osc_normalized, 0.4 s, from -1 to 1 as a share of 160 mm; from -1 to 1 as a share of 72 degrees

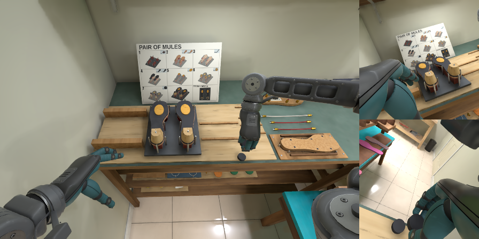R 260 -468 985, 1 -2 -100, -59 81 -2, 26, tips 15 24 124, 24 65 125, 6 65 125, -10 42 56. L 437 -51 1107, -14 -39 -91, -70 69 -18, 96, tips 15 12 123, 21 -106 124, 4 -106 125, -13 -107 122. Head -46 50. Camera 213 -56 1521, 44 -46 -77, -72 -69 0

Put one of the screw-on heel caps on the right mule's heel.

[0.462, 0.355, 0.162, -0.004, -0.005, 0.197, 0.76, 0.000, 0.000, 0.000, 0.000, 0.000, 0.000, 0.000, 0.000, 0.000, 0.000, 0.000, 0.000, 0.000, 0.000, 0.000, 0.000, 0.000, 0.000, -1.00, 0.000, 0.000, 0.000, 0.000, 0.000, 0.000, 0.000, 0.000, 0.000, 0.000, 0.000, 0.000, 0.000, 0.000]
